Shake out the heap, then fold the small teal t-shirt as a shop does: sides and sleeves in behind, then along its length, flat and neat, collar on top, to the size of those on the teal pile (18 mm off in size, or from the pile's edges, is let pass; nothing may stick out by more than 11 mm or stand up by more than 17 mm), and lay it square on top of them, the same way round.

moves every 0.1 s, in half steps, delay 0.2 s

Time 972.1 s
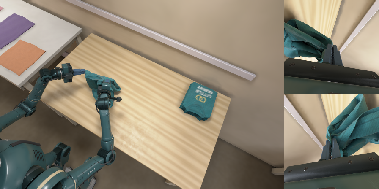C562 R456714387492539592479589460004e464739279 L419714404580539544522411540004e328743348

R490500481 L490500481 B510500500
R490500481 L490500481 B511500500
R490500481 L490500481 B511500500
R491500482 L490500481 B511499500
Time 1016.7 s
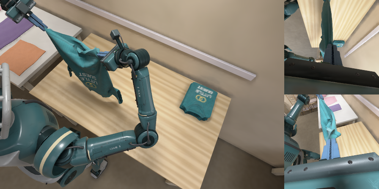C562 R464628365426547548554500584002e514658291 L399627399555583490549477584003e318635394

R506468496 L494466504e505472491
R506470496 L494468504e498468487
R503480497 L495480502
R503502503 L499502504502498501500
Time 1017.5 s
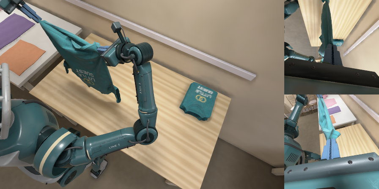C562 R466624365426547549555500583002e514656292 L398622401555583491548477585003e318630393

R490432480501500498500 L490432481
R482378466 L484378467
R486406474 L488406474
R496476494 L496476492
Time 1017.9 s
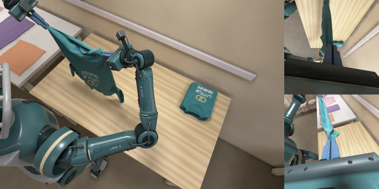C562 R467625366426546549555500584002e513655293 L399623402555583491548477585003e319629393

R510566520 L510566519
R520620535 L518622534
R515596524 L512596526
R504532506 L502530507
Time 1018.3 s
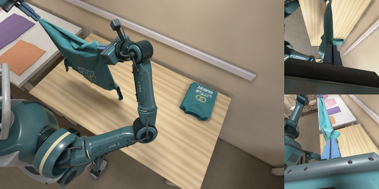C562 R467626366426547549555499583002e514660291 L399624402555583491548477585003e317634394

R493482485 L491480484
R488464474 L488464474
R489472477 L488474479
R493490485 L492490487
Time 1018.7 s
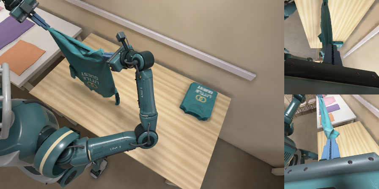C562 R467632366426547549555500583002e515661290 L399629402555583491548477585003e316635394

hold
R498500499
hold
hold
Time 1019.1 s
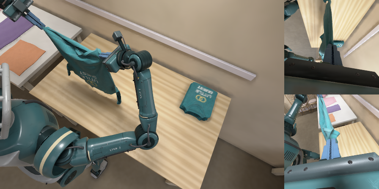C562 R466629364426547549555500584002e515660289 L397627400555583491548477585003e315634393

hold
R502500505500502500500 L503500503
R515504529500508500500 L515504529506500496500
R529506555500516500500 L529508555513500494500
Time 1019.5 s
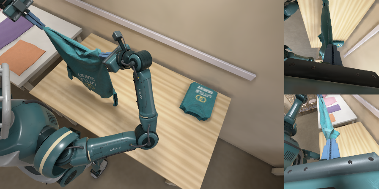C562 R466629364426547549555500583002e515660289 L398627400555583491548477585003e315634393

R535508570500518500500 L537510570515500493500
R537508570500520500500 L539510571515500493500
R539508571500520500500 L539510571515500493500
R537508568500520500500 L537508568514500490500
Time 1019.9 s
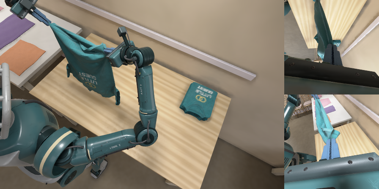C562 R472631375432547556563500577002e513659294 L404629412559581498547468582003e320635395

R537508570500522500500 L537508570514500490500
R537508570500522500500 L537508570515498493500
R537508568500520500500 L537508568515498493500
R538508566500520500500 L537508568516500491500
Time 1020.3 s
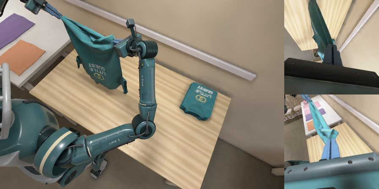C562 R479632388439547564573500569002e511658299 L411630425563578504546459579003e325636396

R537508568500520500500 L537508570516500491500
R537508570501520498500 L537508568516498491500
R537508568503522499500 L537508568514498490500
R537508568502522501500 L537508568513500492500
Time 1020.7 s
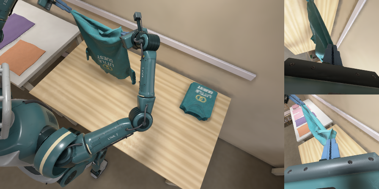C562 R488634405450547573583500556002e507654308 L419632442567573514543446573003e335637398

R537508568500520500500 L537506568515500493500
R535508563500518500500 L536506566515498493500
R524510545500514500500 L524508547511498493500
R513512524500510500500 L513512524508500494500
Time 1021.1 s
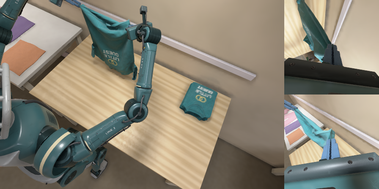C562 R495636418460547579589500545002e503651314 L426634454571568520540438568003e343637398

R508512513500506500500 L508512513
R507514511500506500500 L506512513505500498500
R506514513500506500500 L508512513505500498500
R508514513500506500500 L506514513505498498500
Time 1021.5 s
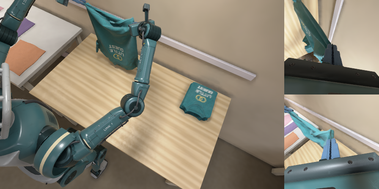C562 R499638425466547582593500538002e500650318 L430637462573564525537432564003e348639398

R506514513500504500500 L507514511503498497500
R506516508500504500500 L505516510503500497500
R498522495500500500500 L499522497500500500500
R491530482500496500500 L490530481497500501500
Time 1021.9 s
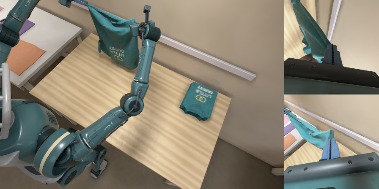C562 R500642428469547583594500535002e499652319 L432640465574561527536430562003e348641399

R488534473500494500500 L485534471495500502500
R485534471502494501500 L483534471493500502500
R484534473502494501500 L485536471492500504500
R485538471500494500500 L485538471494502504500
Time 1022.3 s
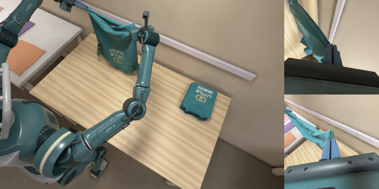C562 R498648424467547582593500537002e504659313 L430647461573563526536431563003e339646400

R480546461498490499500 L479548458492502506500
R472558448496488499500 L470558447487500506500
R468564440494486498500 L466564439487500506500e439524498
R468564440494486498500 L468564440487500506500e439522491
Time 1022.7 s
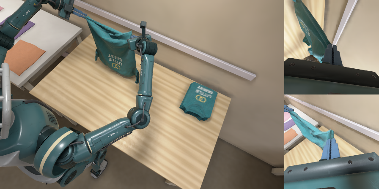C562 R494657416463547580591500542002e509667305 L426656453571566522539436567003e329652401

R468564442497486497500e517532445 L468566440487500508500
R468568442497486497500 L468568440485502507500
R468564440494486498500 L468562440485502507500
R468566440494486498500 L466564439487500508500
